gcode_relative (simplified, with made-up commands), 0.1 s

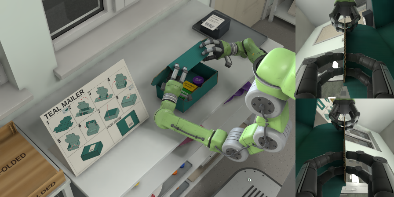R 541 -59 211, 43 88 20, -41 -1 91, 0, tips 18 -7 130, 18 8 130, -18 8 131, -18 -7 130. L 536 77 210, 49 -85 20, 41 2 -91, 0, tips 18 7 130, 18 -8 130, -18 -8 131, -18 7 130. Base. Camera -213 980 1370, 47 -45 -76, -69 -72 0

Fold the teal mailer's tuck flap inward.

T1 G91 G1 X0.1 Y-0.4 Z4.8 A-0.2 B6.0 C-0.2 S0.0
T1 M100 (thumb) 0.0 -1.7 0.2
T1 M100 (index) 0.0 1.3 0.2
T1 M100 (middle) 0.0 1.3 0.1
T1 M100 (ring) 0.0 -1.6 0.1
T2 G91 G1 X0.3 Y-0.1 Z4.9 A-0.1 B6.0 C-0.2 S0.3
T2 M100 (index) 0.0 -1.7 0.2
T2 M100 (middle) 0.0 -1.3 0.1
T2 M100 (ring) 0.0 1.6 0.2
